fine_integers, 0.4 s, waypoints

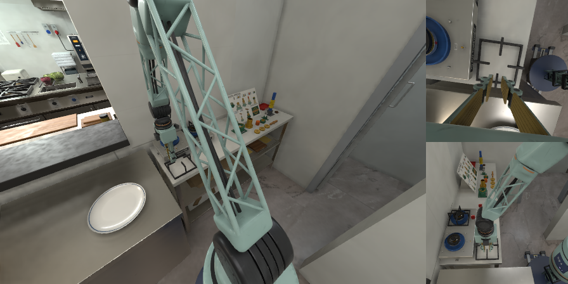R 646 -209 113, 0 0 -100, -97 25 0, 26. Base. Camera 33 143 758, 48 -62 -62, -79 -62 0
64576,-20920,11312,-19267,24787,-16,2644,0,0,0

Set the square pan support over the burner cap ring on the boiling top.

64660,-21001,7691,-19275,24780,-8,2700,8,16,-2
